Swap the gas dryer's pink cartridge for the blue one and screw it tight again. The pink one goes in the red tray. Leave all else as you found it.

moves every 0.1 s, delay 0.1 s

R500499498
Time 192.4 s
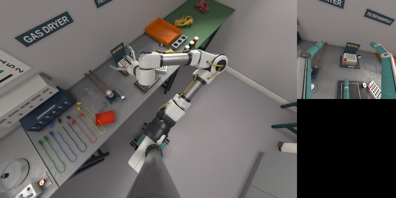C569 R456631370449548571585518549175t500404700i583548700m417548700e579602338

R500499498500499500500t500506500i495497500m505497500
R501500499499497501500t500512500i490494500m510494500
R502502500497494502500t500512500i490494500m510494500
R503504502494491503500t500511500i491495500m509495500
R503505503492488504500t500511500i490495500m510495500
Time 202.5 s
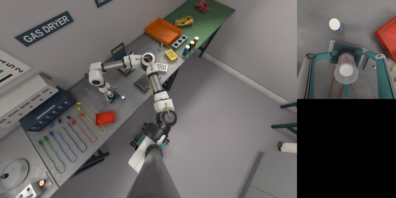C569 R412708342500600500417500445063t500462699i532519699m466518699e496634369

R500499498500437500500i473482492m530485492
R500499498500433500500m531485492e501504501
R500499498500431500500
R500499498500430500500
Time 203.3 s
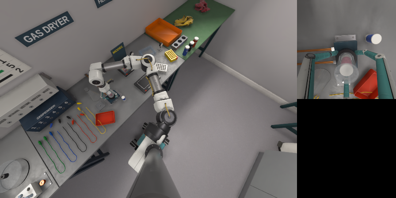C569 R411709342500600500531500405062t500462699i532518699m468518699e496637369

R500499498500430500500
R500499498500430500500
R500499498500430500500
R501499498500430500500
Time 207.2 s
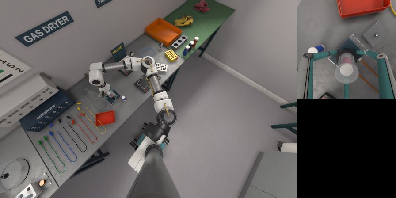C569 R411708342500600500422500563075t500456699i537522699m462522699e495642370

R501499499500575500500
R501498499500575500500
R501498499500575500500
R500498499500575500500
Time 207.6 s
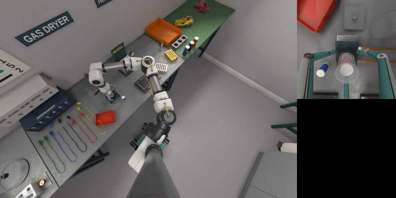C569 R411708342500600500479500598075t500456699i538522699m462522699e496641370

R500499498500576500500e501497500
R500499498500576500500
R500499498501576500500
R500499498501575500500
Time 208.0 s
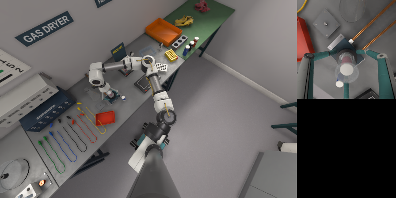C569 R412708342500600500554500584075t500456699i538522699m462522699e496640370

R500499498500575500500e502496500
R500499499500575500500
R501498499500576500500
R501498499500576500500
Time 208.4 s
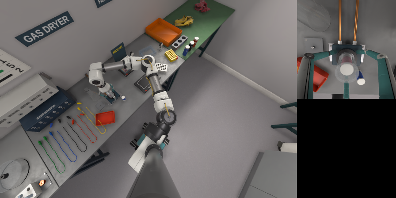C569 R411708342500600500597500523075t500456699i538522699m462522699e496639370

R500498499500576500500
R500499498500575500500e502496500
R500499498501575500500
R500499498501575500500
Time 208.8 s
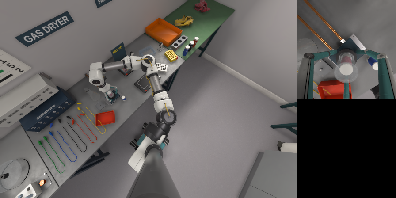C569 R411708342500600500580500440075t500456699i538522699m462522699e496638370

R500499498500575500500
R500498499500575500500
R500498499500575500500e502495500
R501498499500576500500
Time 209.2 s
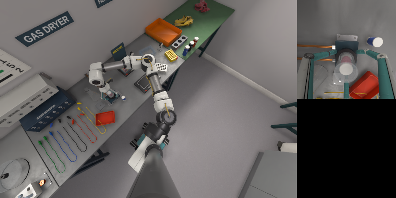C569 R411708342500600500524500403075t500456699i538522699m462522699e496637370

R500499498500576500500
R500499498500576500500
R500499499500574500500t500503500i498498500m502499500
R500499498500565500500t500505500i496497500m504498500
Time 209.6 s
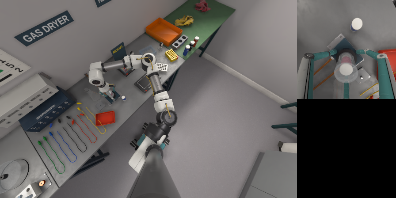C569 R412707342500600500449500414075t500456699i538522699m462522699e497634369

R500499499500554500500t500505500m504498500e502495500
R501499498500536500500t500505500i496498500m504498500
R501498498500519500500t500499500i496498500m504497500
R501499498500497500500t500501500i499500500m500499500
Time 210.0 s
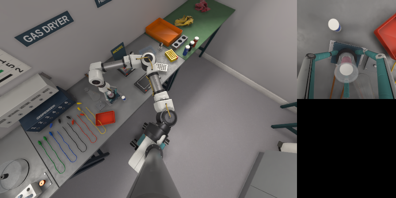C569 R411708342500600500412500453066t500461700i534519699m466520700e496633369

R500499499500478500500t500508498i491496498m510494498
R500499499500458500500t500517497i482490496m520488496
R500498499500442500500t500521496i475485494m527486493
R500498498500432500500t500520496
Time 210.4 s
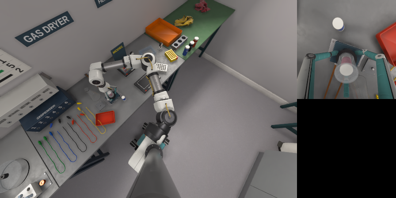C569 R411708342500600500424500435063t500463699i532519699m466519699e496634369

R500498498500427500500m527487493
R500498498500425500500e501504501
R500498498500424500500i476485493
R500498498500424500500
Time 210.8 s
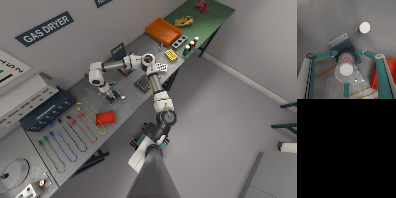C569 R411708342500600500488500401062t500463699i532519699m466519699e496636369

R500498498500424500500
R500498498500424500500
R500498497500424500500
R500498497500424500500e501504501
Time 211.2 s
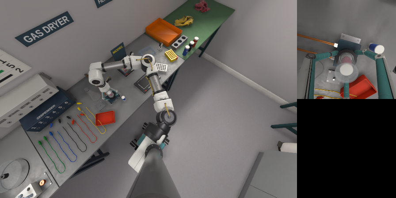C569 R411708342500600500561500421062t500463699i532518699m467519699e496637369

R500498497500424500500
R501498497500424500500
R501498497500424500500
R501498498500424500500
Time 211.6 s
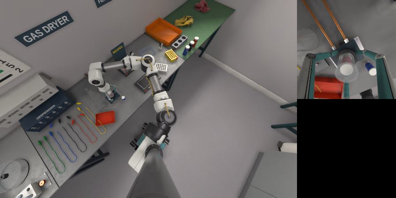C569 R411708342500600500599500487062t500463699i533518699m467519699e496638369

R501498498500424500500i475487494m526488494e502503501
R501498498500424500500
R501498498500424500500
R501498498500424500500t500519496i474486493m525487493
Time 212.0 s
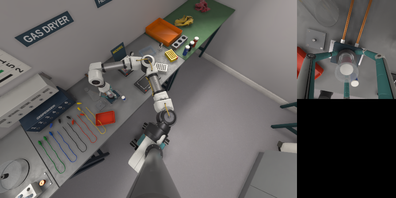C569 R411708342500600500580500561062t500463699i533518699m468520699e495639370

R501498498500424500500
R501498498500424500500
R501498498500424500500e502503501
R501498498500424500500
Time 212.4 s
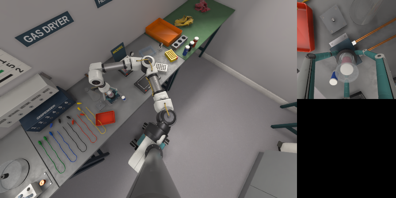C569 R411708342500600501504499600062t500463699i533519699m468520699e495641370

R501498499500424499500
R501498499500424499500
R500498499500424499500i475487493m526487493
R500498499500424500500
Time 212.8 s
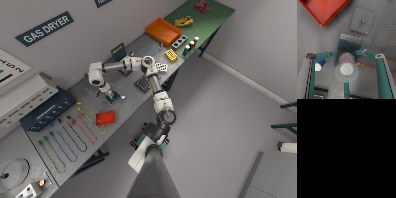C569 R412708342500600501440499580062t500463699i533519699m467520699e496641370

R500498499500426500500t500514497i480490495m520490495e502503501
R500498498500434500500t500505499i493496499m507497499
R500498498500446499500t500499500i501500500m499500500
R500498498500464499500t500499500i501500500m499501500
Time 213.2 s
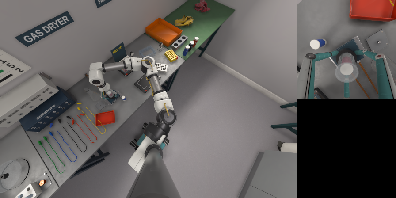C569 R411708342499600500402499519064t500463699i533519699m466520700e496642370

R500499498500479499500t500499500i502501500m499501500
Rt500498500i502501500m499502500
R500499499t500495500i504502500m497502500
hold
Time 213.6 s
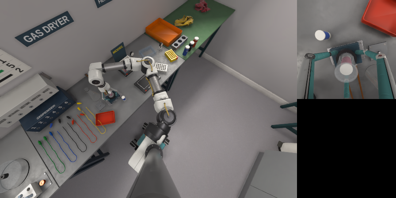C569 R411707342500600500400500494069t500460699i535520699m464522700e495643370

hold
R501499499500512500500m499500500
R500499498500526500500t500499501
R500499498500545500500
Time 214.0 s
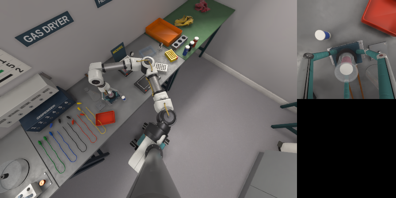C569 R412707342500600500400500502075t500456699i538522699m462523700e495643370

R500499498500559500500e501497500
R500498498501568500500
R501498499501573500500
R501499498501574500500
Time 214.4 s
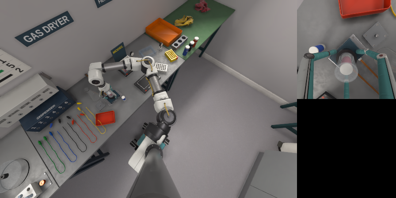C569 R411707342500600500421500561076t500455700i538522699m462522700e495642370

R501499499500575501500
R500499499500576501500e504498501
R500499499500576501500
R500499498500576500500
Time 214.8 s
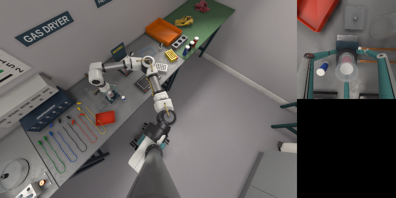C569 R412707342500600500477500597076t500455700i538522699m462522700e496641370

R500499498500576500500
R500499498500576500500e502495500
R500498499501576500500
R501498499501576500500
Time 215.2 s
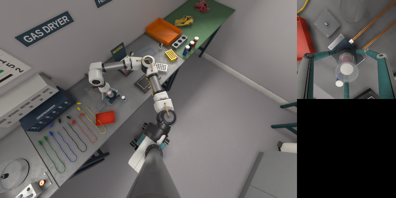C569 R411708342500600500553500585076t500455700i538522699m462522700e496640370

R500498498500575500500
R500499498500575500500
R500499498500576500500
R500499498500576500500e502496500
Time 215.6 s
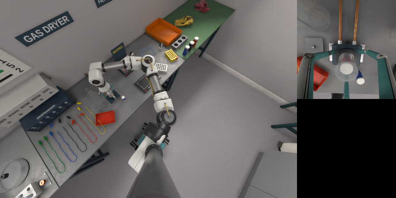C569 R411708342500600500599500514076t500455700i538522699m462522700e496639370

R500499498500576500500
R500499499500576500500
R501499499500576500500
R501499499500576500500
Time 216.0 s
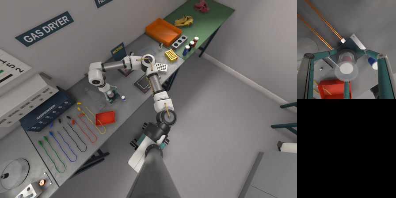C569 R411708342500600500585500448076t500455700i538522699m462522700e496638370

R501499499500576500500e502495500
R500498498500576500500
R500498498500576500500
R500498498500575499500
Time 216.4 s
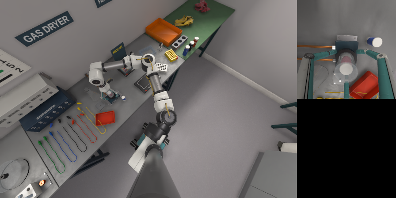C569 R412707342499600500523500403076t500455700i538522699m462522700e496636369

R500499498500575499500
R500499499500576500500
R500499499501574500500t500503500i498499500m502498500e502493500
R501499499501566500500t500505500i496498500m504497500
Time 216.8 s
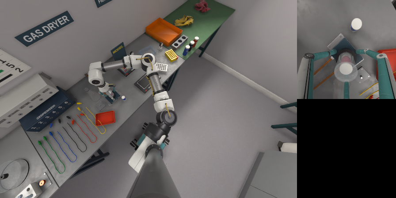C569 R412707342500600500448500414076t500455700i538522699m462522700e496635369

R501499499500554500500t500505500i496498500m504497500
R500499498500537500500t500505500i496498500m505498500
R500499499500519500500t500505500i496498500m505498500
R500498498500497500500t500504499i496498499m504497499
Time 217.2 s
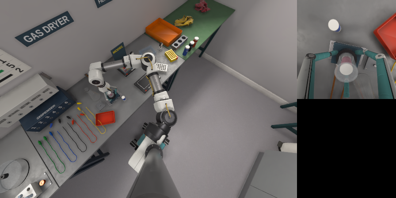C569 R411707342500600500410500455066t500461700i534519699m467521700e496633369

R500498498500478500500t500511497i486493497m512490497
R500499498500458500500t500518495i477487494m521484494
R500498499500442500500t500521495i476485494m525485493
R500498499500432500500i477485494
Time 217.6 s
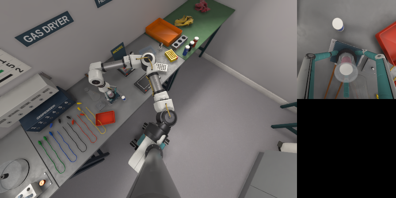C569 R412708342500600500429500430062t500462699i531519699m466519699e496634369

R500498499500427500500m525485493e500504501
R500498498500425500500
R500498498500425500500
R500498498500424500500
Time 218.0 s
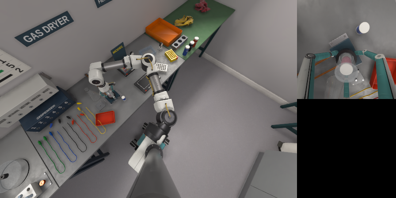C569 R412707342500600500496500400062t500462699i531519699m467519699e496635369

R500498498500424500500
R500498498500424500500
R500498497500424500500e502503501
R500498497500424500500
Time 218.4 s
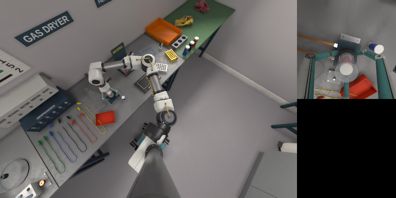C569 R412707342500600500560500420062t500462699i531519699m467519699e496637369

R500498497500424500500
R500498497500424500500
R500498497500424500500
R501498497500424500500
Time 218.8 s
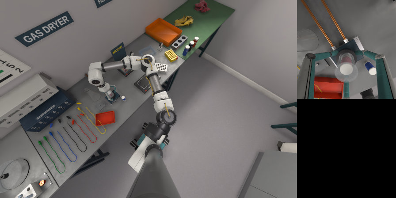C569 R411708342500600500599500486062t500462699i532519699m467519699e495638369

R501498497500424500500
R501498497500424500500e501505501
R501498497500424500500
R501498497500424500500
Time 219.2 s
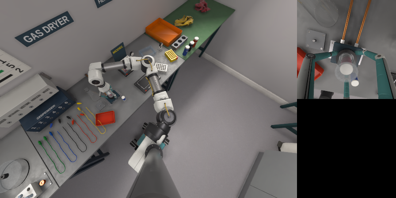C569 R411708342500600500580500560062t500462699i532519699m467519699e495640369

R501498497500424500500
R501498498500424500500e502503501
R501498498500424499500
R501498498500424499500
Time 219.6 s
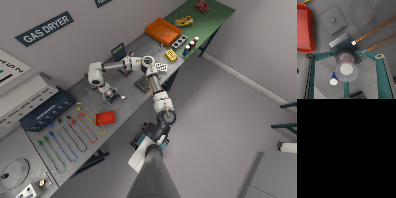C569 R411707342500600501505499600062t500463699i532519699m467520699e495641370

R501498498500424499500t500519496i477484493m524483493
R501498498499424500500
R501498498499424500500e502503501
R501498499500424500500
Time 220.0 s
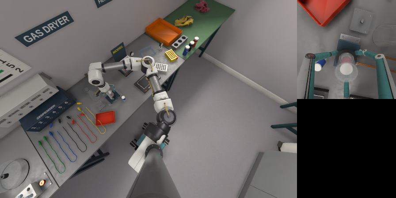C569 R411707342500600500441500581062t500463699i531519699m467519699e495642370

R501498499500426500500t500514498i483488496m518487496
R501498499500434500500t500505499i494496499m506496499
R501498499500445499500t500499500i501500500m500501500
R501498499500463500500t500499500i501501500m499501500
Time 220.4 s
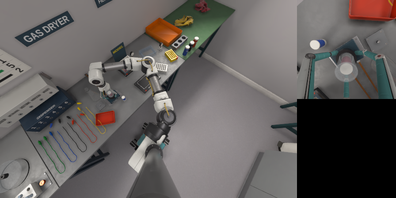C569 R411707342500600500402500520064t500462699i532519699m466519699e496642370

Rt500499500i501500500m499501500
Rt500498500i502500500m498501500
Rt500496500i504501500m497502500
R500499498t500497500
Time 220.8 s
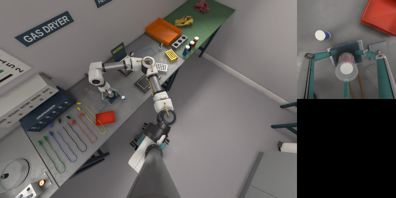C569 R412707342500600500400500496071t500458699i535521699m463521699e496643370

Ri503501500
R500499498501502500500t500499500
R500499498501512500500
R500499499500525500500
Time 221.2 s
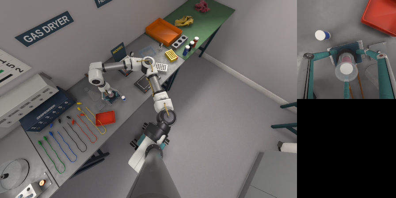C569 R411707342500600500400500496075t500457699i538522699m462522699e496643370

R500499499500543500500e501497500
R500499499500558500500t500499501
R500498499500568500500
R500498498500572500500
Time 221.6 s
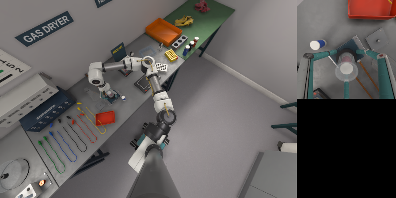C569 R411707342500600500408500538075t500456699i538522699m462522699e495642370

R501499498500574500500
R501499498500575500500e501498500
R501499498500576500500
R500499498500576500500
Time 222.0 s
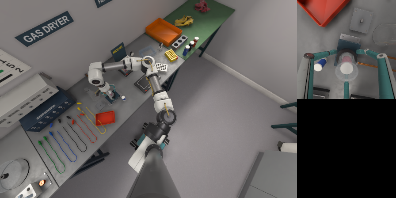C569 R412707342500600500459500591075t500455700i538522699m462522699e495642370

R500499498500576500500
R500499499500575500500e502495500
R500498499501575500500
R500498499501576500500
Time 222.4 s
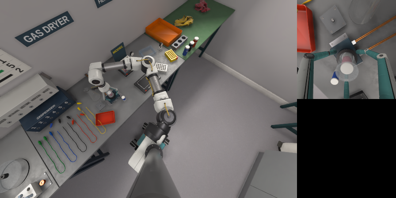C569 R411707342500600500535500594075t500455700i538522699m462522699e495641370

R500498498501576500500
R500499498500576500500
R500499498500575500500
R501499499500575500500e502495500
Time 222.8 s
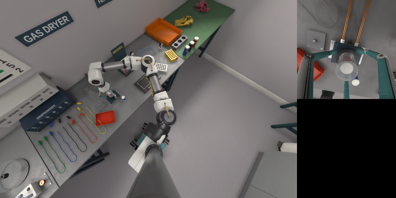C569 R411707342500600500591500541075t500455700i538522699m462522699e495639370

R501499499500576500500
R500499499501576500500
R500498498501576500500
R500499498501576500500
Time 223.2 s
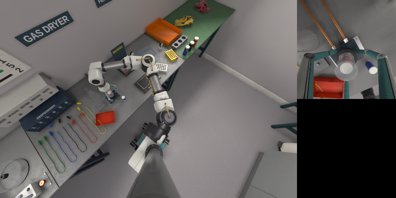C569 R412707342500600500594500465075t500455700i538522699m462522699e496637370

R500499498500576500500
R500499499500576500500
R501498499500575500500e503495500
R500498499500575500500
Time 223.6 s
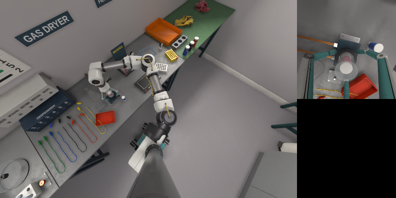C569 R412707342500600500542500409075t500455700i538522699m462522699e496637369

R500498498500575500500
R500499498500576500500
R500500498500576500500
R500499499500574500500t500503500i498499500m502499500
